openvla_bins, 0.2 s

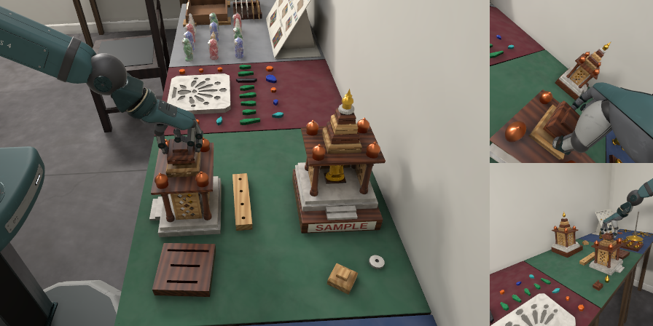R -142 -34 896, 2 70 71, 100 -4 1, 38, tips 15 10 124, 16 80 125, 6 45 63. Base. Camera 766, -4 -75 -66

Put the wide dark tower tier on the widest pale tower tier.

128 132 132 128 128 128 60 128 128 128 128 128 128 128 128 128 128 128 128
